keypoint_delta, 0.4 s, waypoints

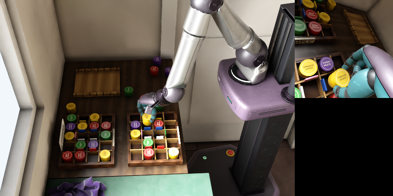R 0 1189 1044, -1 100 0, -73 0 68, 21, tips 15 21 125, 15 72 125, 7 44 66, -10 41 59, -22 40 53. Base. Camera 1287, 0 72 69, 100 0 0

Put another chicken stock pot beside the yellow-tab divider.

R500525500489500510511500490t500506499i500494499m500500500r500500500l500500500 B500500500
